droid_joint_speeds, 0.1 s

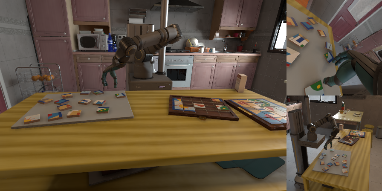R joints -45 61 -85 110 27 65 79, 367 -204 884, 0 1 -100, -61 -80 0, 51, tips 12 7 104, 18 70 105, 3 71 105. Torso joints 490. Base. Camera 1129 -132 1095, -94 12 -33, 12 99 2

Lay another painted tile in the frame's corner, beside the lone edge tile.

[0.78, 0.14, 0.22, -0.32, 0.11, 0.13, 0.15, 0.37, 0.000, 0.000, 0.000, 0.000, 0.000, 0.000, 0.000, 0.000, 0.000, 0.000, 0.000, 0.000, 0.00]
